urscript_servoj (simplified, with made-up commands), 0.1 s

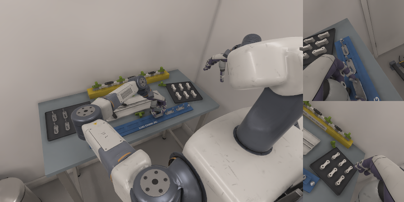R joints 44 77 -14 126 75 -92 38, 453 -360 255, 0 0 -100, 100 0 0, 96, tips 15 -12 123, 21 106 124, 4 106 125, -13 107 122, -28 104 102. L joints 77 14 -89 74 113 -61 -35, 502 -81 41, -27 1 -96, 1 100 0, 26, tips 15 -18 125, 15 -74 125, 6 -43 67, -10 -41 60, -22 -40 55. Torso joints 681. Base. Camera -21 321 712, 62 -41 -67, -49 -87 8
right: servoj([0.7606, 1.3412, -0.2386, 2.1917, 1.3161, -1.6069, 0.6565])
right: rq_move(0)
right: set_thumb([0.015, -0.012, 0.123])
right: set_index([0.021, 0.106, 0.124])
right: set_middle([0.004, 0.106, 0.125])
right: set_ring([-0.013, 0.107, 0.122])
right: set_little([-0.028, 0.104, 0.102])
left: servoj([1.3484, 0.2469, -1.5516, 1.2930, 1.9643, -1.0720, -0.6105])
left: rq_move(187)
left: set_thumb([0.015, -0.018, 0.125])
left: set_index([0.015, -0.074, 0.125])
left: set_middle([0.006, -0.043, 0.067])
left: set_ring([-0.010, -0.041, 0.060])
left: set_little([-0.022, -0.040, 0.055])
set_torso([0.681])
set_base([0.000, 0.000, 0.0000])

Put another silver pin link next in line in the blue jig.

left: servoj([1.3444, 0.2398, -1.5531, 1.2782, 1.9682, -1.0812, -0.6136])
left: rq_move(227)
left: set_thumb([0.015, -0.024, 0.124])
left: set_index([0.016, -0.069, 0.125])
left: set_little([-0.021, -0.040, 0.054])
set_base([0.000, 0.000, -0.0002])
